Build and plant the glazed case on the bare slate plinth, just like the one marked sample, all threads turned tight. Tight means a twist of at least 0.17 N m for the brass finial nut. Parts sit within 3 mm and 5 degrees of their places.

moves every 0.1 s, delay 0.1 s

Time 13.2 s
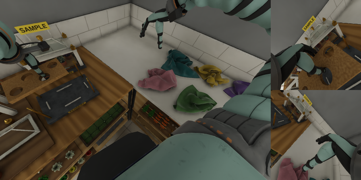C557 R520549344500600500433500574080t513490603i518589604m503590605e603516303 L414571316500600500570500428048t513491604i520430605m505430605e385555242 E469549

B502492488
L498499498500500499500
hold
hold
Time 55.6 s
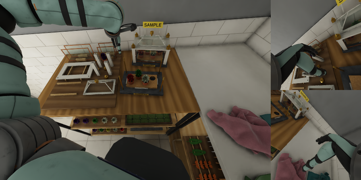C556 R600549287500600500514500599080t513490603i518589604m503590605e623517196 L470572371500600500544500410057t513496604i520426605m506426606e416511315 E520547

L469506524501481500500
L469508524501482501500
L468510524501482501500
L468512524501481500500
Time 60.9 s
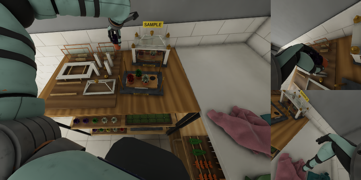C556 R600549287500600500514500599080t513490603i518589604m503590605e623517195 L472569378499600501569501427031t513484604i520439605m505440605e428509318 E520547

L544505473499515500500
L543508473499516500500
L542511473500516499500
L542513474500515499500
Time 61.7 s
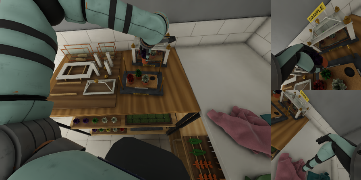C556 R600549287500600500514500599080t513490603i518589604m503590605e623517195 L511579355500600500529500404031t512484604i520440605m505440606e447511322 E520547

L520539487500508499500
L511539492500504499500
L503532496500502499500
L499522498
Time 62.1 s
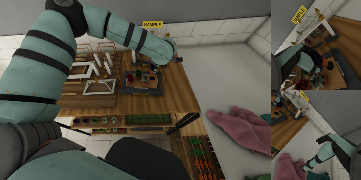C556 R600549287500600500514500599080t513490603i518589604m503590605e623517195 L521597349499600500517500401031t512484604i520440605m505440606e457523325 E520547

L499510499
hold
hold
hold
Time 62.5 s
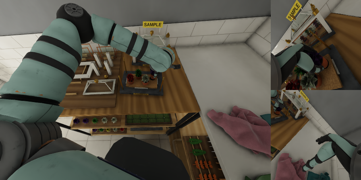C556 R600549287500600500514500599080t513490603i518589604m503590605e623517195 L521601349500600500516500401031t512484604i520440605m505440606e457525325 E520547

hold
L498499500t502484496m501508497
L497499501
hold
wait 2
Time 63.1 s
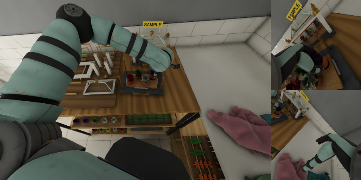C556 R600549287500600500514500599080t513490603i518589604m503590605e623517195 L521602349500600500516500401031t512484604i520440605m506440605e457525325 E520547

L498502499
L497505499
L497506500
L498507500t502487498i499507499m499506499
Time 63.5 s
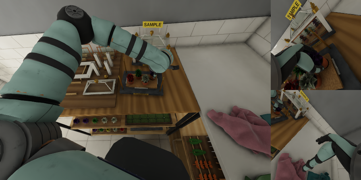C556 R600549287500600500514500599080t513490603i518589604m503590605e623517195 L520603349500600500516500401031t512484604i520440605m506440605e457526325 E520547

L499507499t501496500i499502500m500502500
L499505499t500501500i500499500m500499500
L499503499i500499500
Lt499502500i500498500m500498500
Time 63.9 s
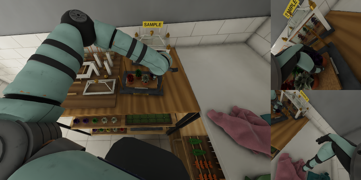C556 R600549287500600500514500599080t513490603i518589604m503590605e623517195 L520607349500600500516500401034t513486604i520438606m506439606e457528326 E520547

Lt500502500i500498500m500498500
Lt500506500i500494500m500493500
Lt500510500i500489500m500488500
Lt500507500
hold
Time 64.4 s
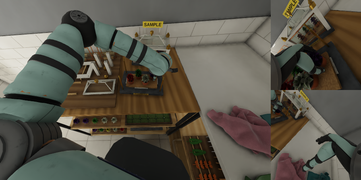C556 R600549287500600500514500599080t513490603i518589604m503590605e623517195 L520607349500600500516500401046t512491604i521432606m506432606e458528326 E520547

hold
L498492499
L498482499
L498469500
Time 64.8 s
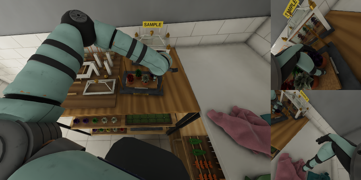C556 R600549287500600500514500599080t513490603i518589604m503590605e623517195 L520606349500600500516500401056t512495604i520426606m506426606e457527326 E520547

L497457500500502500500t500498500m499501500
L490453501500506501500t500494500i500505500m499506500
L482455503501511502500i500511500m500511500
L477462505501515503500t500495500m500507500
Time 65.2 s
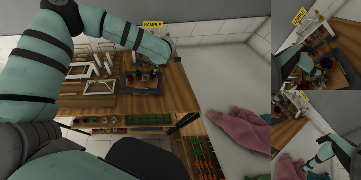C556 R600549287500600500514500599080t513490603i518589604m503590605e623517195 L518589349500600500512500401053t512493604i520427606m505427606e451518324 E520547

L474472506501517504500t500496500i499504500m500506500
L473480506501518503500t500496500i499503500
L473485506501518503500t500496500
L473488506501518504500t501500500
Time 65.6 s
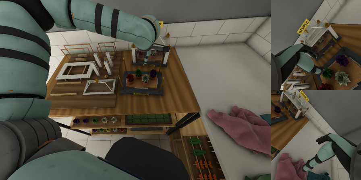C556 R600549287500600500514500599080t513490603i518589604m503590605e623517195 L508576352496600503486502401039t512488604i520436606m505436606e434514322 E520547

L474490506501518503500t501495499i500503499m500503499
L474492505501518503500t500498500i501500500m500500499
L473494505502518503500
L473496506502517503500i500498500m500499500
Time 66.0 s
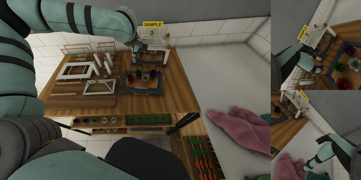C556 R600549287500600500514500599080t513490603i518589604m503590605e623517195 L496572355492599507459503409032t513484604i520439605m505438605e417516317 E520547

L473497506502517503500
L473498505502518503500
L473500505502518503500
L473503505502518503500
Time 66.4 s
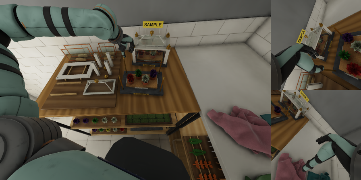C556 R600549287500600500514500599080t513490603i518589604m503590605e623517195 L485571358490599513436504424034t513484604i520437605m505437605e404519311 E520547

L473504505502518502500
L473506505502518502500
L473508506503518502500
L474509506503518502500
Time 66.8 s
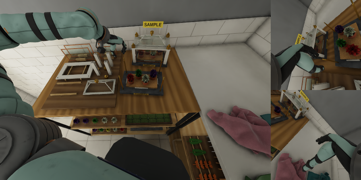C556 R600549287500600500514500599080t513490603i518589604m503590605e623517196 L473574361491598519417503444034t513484604i520437605m505437605e394522304 E520547

L474510505503518502500
L473511505503518503500
L473511505503519503500
L474511505503518502500
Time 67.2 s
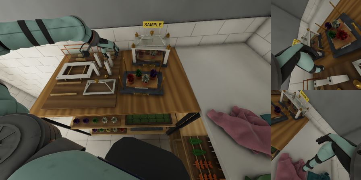C556 R600549287500600500514500599080t513490603i518589604m503590605e623517196 L461579364494597525405502469034t513484604i520437605m505437605e389524299 E520547

L476510505503516502500
L480508503502514502500
L486505502502510501500
L492502501502506500500
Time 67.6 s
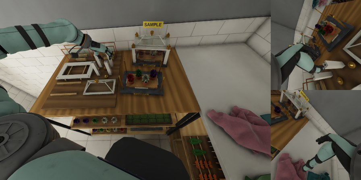C556 R600549287500600500514500599080t513490603i518589604m503590605e623517196 L451584367499595530400501494034t513484604i520437605m505437605e387526297 E520547

hold
hold
hold
hold
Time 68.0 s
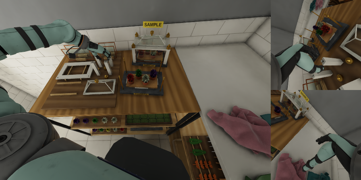C556 R600549287500600500514500599080t513490603i518589604m503590605e623517196 L449585367501595531400501499034t513484604i520437605m505437605e386527297 E520547

hold
L501499498
L501499498500500501500
hold
hold
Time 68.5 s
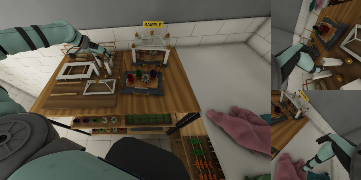C556 R600549287500600500514500599080t513490603i518589604m503590605e623517196 L449585367500595531400500499034t513484604i520437605m505437605e386527297 E520547

L500504500e503500504
L500510500e503500504
L499513500
L499513499t500497500i500502500m500502500
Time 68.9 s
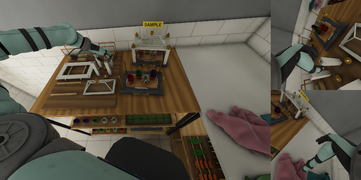C556 R600549287500600500514500599080t513490603i518589604m503590605e623517196 L449588367500595531400500499034t513484604i520437605m505437605e387527298 E520547

L500511499t500491500i500508500m500508500
L500509499t500496500i500505500m500504500
L500504499t500495499i500502500
Lt500499500i500502500m500501500
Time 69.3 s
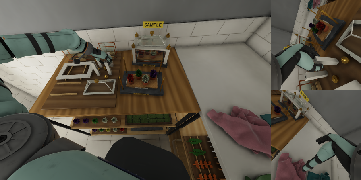C556 R600549287500600500514500599080t513490603i518589604m503590605e623517196 L449593368500595531400500499023t513478604i520443605m505443605e387529299 E520547

Lt500496500i500505500m500505500
Li500505500
Lt500496500i500505500m500505500
Lt500498499i500501499m500500499
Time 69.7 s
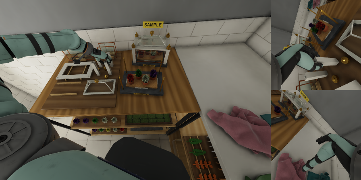C556 R600549287500600500514500599080t513490603i518589604m503590605e623517196 L449593367500595531400500499018t513476605i520446605m505446605e387529299 E520547

L500497499t500495498i500501499m500500499
L500489499
L501478498500499500500t500494499i500503500m500503500
L507466495500496500500
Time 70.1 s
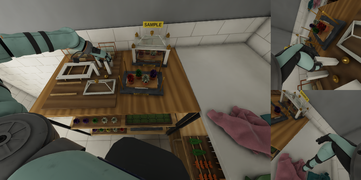C556 R600549287500600500514500599080t513490603i518589604m503590605e623517195 L449590367500595531400500499017t513475604i520445605m505445605e387528298 E520547

L514460492500493500500i499504499m500504499
L524465487500488500500t501495499
L532474483500484499500
L535479482500482499500
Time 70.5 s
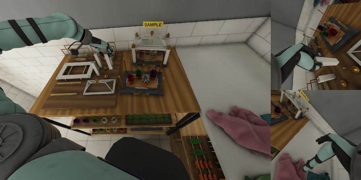C556 R600549287500600500514500599080t513490603i518589604m503590605e623517196 L457576363495595531401500484016t513475604i520447605m505446605e387524296 E520547

L536480481499482500500
L536480481499482499500
L535480482500482499500e521489518
L535481481500482500500e526485520
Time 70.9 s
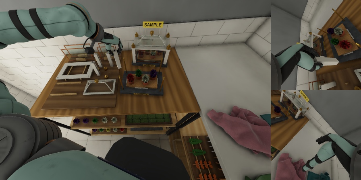C556 R600549287500600500514500599080t513490603i518589604m503590605e623517196 L473568355487595528409500458016t513476604i520446605m505446605e391521300 E520547

L536483481500481500500e531486523
L536485481500481499500e536486523
L535486481500482499500
L535487481500482499500
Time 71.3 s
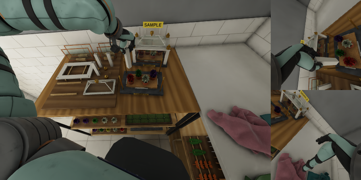C556 R600549287500600500514500599080t513490603i518589604m503590605e623517196 L489561347480595524425500434016t513476604i520446605m505446605e404514309 E520547

L535488482500482499500
L535490482500482500500
L535490482500482500500
L534491481500481500500
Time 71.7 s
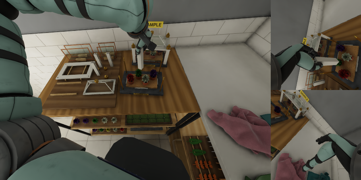C556 R600549287500600500514500599080t513490603i518589604m503590605e623517196 L504556339474595517446500416016t513476604i520446605m505446605e425504315 E520547

L534493481500482500500
L534493482500482499500
L533493482500482499500
L531496483500483499500
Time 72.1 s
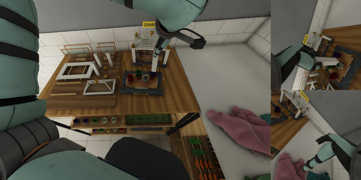C556 R600549287500600500514500599080t513490603i518589604m503590605e623517196 L520554331470595509472500404016t513476604i520446605m505446605e450494312 E520547

L527500485500485500500
L516507491500491500500
L506512496501497499500
L499509499
